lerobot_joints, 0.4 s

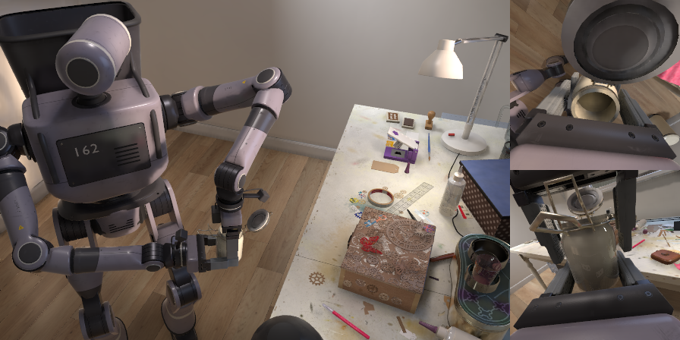R joints 51 -1 -86 74 -114 -4 -15, 422 244 115, 27 96 -5, 96 -27 -1, 72. L joints -56 137 46 109 -70 63 126, 421 240 151, 0 -3 -100, 96 -27 1, 86. Torso joints 341. Camera 1210 -53 995, -73 34 -59, 42 91 0
{"right_j1.pos": 50.5, "right_j2.pos": -0.6, "right_j3.pos": -86.1, "right_j4.pos": 74.0, "right_j5.pos": -113.8, "right_j6.pos": -4.2, "right_j7.pos": -14.9, "right_grip.pos": 76, "left_j1.pos": -55.8, "left_j2.pos": 136.9, "left_j3.pos": 45.5, "left_j4.pos": 109.5, "left_j5.pos": -70.3, "left_j6.pos": 63.4, "left_j7.pos": 126.1, "left_grip.pos": 92, "t1.pos": 340.6}

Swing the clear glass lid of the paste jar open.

{"right_j1.pos": 50.4, "right_j2.pos": -0.6, "right_j3.pos": -85.8, "right_j4.pos": 74.1, "right_j5.pos": -113.8, "right_j6.pos": -4.0, "right_j7.pos": -15.1, "right_grip.pos": 100, "left_j1.pos": -55.8, "left_j2.pos": 136.9, "left_j3.pos": 45.5, "left_j4.pos": 109.4, "left_j5.pos": -70.2, "left_j6.pos": 63.5, "left_j7.pos": 126.0, "left_grip.pos": 65, "t1.pos": 340.8}
